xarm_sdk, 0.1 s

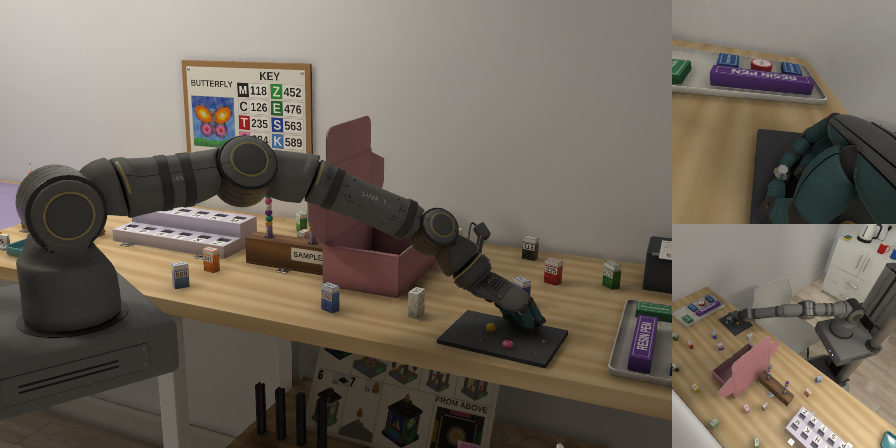R 692 -275 8, 54 1 -84, 1 -100 -1, 5, tips 14 26 91, 15 50 92, 6 37 62. Base. Camera -170 -1005 498, 54 80 -28, 83 -56 -1
arm.set_servo_cartesian([692.2, -275.5, 8.5, -179.6, -32.4, 0.2])
arm.set_gripper_position(54)
arm.move_thumb(14.0, 25.9, 90.6)
arm.move_index(15.3, 50.3, 92.4)
arm.move_middle(5.6, 36.9, 62.1)
base.move(0.0, 0.0, 0.0)

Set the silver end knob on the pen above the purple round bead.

arm.set_servo_cartesian([692.3, -275.2, 8.5, -179.6, -32.4, 0.2])
arm.set_gripper_position(26)
arm.move_thumb(14.6, 27.5, 90.1)
arm.move_index(15.2, 48.7, 91.6)
arm.move_middle(5.6, 36.6, 61.6)
base.move(-0.1, 0.0, 0.0)
